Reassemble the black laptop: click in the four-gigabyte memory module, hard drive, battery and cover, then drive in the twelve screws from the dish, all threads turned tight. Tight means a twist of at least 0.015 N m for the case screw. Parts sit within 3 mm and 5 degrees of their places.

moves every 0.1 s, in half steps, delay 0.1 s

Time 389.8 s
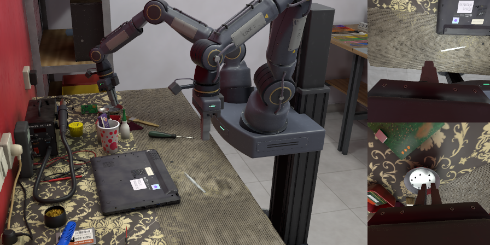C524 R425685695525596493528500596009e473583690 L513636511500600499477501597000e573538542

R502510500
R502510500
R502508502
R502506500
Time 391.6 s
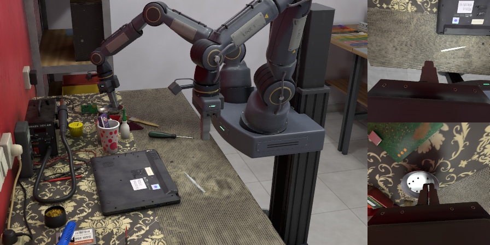C524 R425686695525596493528500596003e473583690 L513636511500600499477501597000e573538542

R525462445500488502500
R536466423500480500500
R544472412500474498500
R549474407500470498500
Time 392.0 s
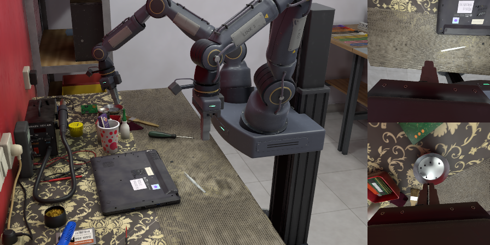C524 R430679682525597496518500598003e477572683 L513636511500600499477501597000e573538542

R550474409500470500500
R552474410500470500500e523462468
R552474410500472500500
R550474411500472500500
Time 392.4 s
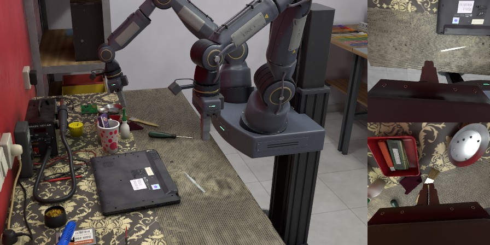C524 R441674662526597502495500600003e482563675 L513636511500600499477501597000e573538542

R550476411500470500500
R550476409500470498500
R548476409500472498500
R543480408498472500500
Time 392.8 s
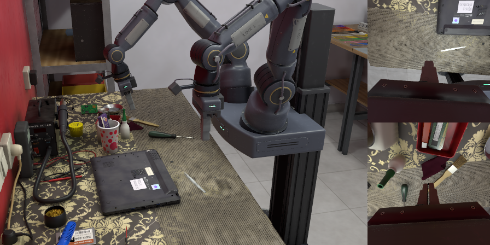C524 R451669642525597507474499596003e487558666 L513636511500600499477501597000e573538542

R541482406498470500500
R535484403500470500500
R530488402500470500500
R524494401500470500500
